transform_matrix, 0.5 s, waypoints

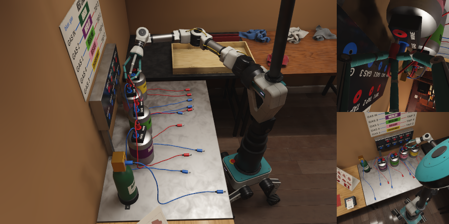R 694 -432 275, 52 67 -53, -73 67 12, 11, tips 0 -15 199, 8 8 198, -5 7 197. Base. Camera 848 792 1181, -22 -68 -70, -94 33 -2
matrix: -0.439 -0.730 0.523 0.694 -0.324 0.672 0.666 -0.432 -0.838 0.123 -0.532 0.275; gripper: 0.011; thumb: 0.000 -0.015 0.199; index: 0.008 0.008 0.198; middle: -0.005 0.007 0.197
base: 0.000 0.000 0.000

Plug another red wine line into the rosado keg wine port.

matrix: -0.456 -0.723 0.518 0.694 -0.318 0.677 0.664 -0.432 -0.831 0.139 -0.539 0.255; gripper: 0.000; thumb: 0.000 -0.001 0.194; index: -0.002 -0.003 0.193; middle: 0.002 -0.002 0.193
